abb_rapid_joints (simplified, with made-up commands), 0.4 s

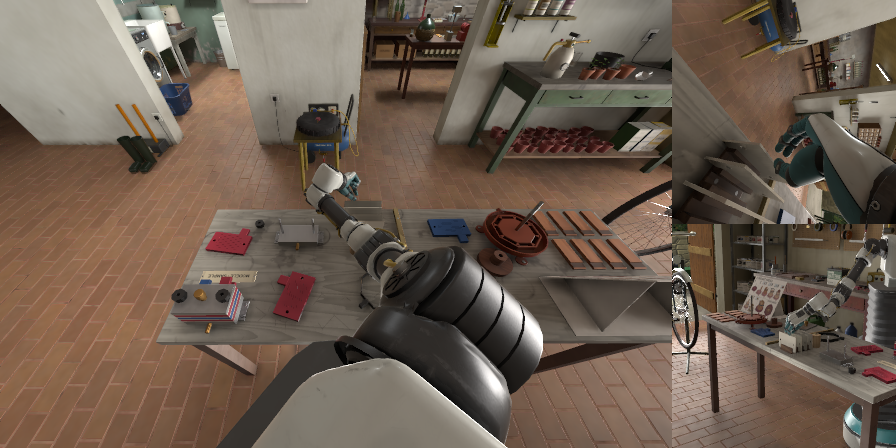R joints 24 32 61 -18 -76 30, 421 -633 115, -44 -35 -82, 64 -77 -1, 8, tips 16 37 123, 23 59 124, 6 60 124, -10 41 65, -21 39 59. Torso joints 429. Base. Head -50 49. Camera 43 -66 729, 42 -50 -76, -77 -64 0
MoveAbsJ [23.8,31.9,61.4,-18.4,-76.5,30.0], v10, fine, tool0;
g_MoveTo 7.6;
Set_thumb [15.6,36.8,122.6];
Set_index [23.2,59.0,124.4];
Set_middle [6.3,59.7,123.9];
Set_ring [-9.7,40.5,65.0];
Set_little [-21.4,39.1,58.7];
Set_torso [428.5];
Set_base [0.0,0.0,0.0];
Set_head [-50.3,48.7];

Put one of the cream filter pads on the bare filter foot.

MoveAbsJ [23.4,32.0,61.8,-18.4,-76.5,30.1], v10, fine, tool0;
g_MoveTo 16.9;
Set_thumb [15.1,31.0,124.3];
Set_index [23.7,63.6,125.3];
Set_middle [6.0,63.1,125.2];
Set_ring [-9.7,40.8,66.0];
Set_little [-21.3,39.4,60.1];
Set_base [0.0,-0.1,0.0];
Set_head [-50.2,48.7];
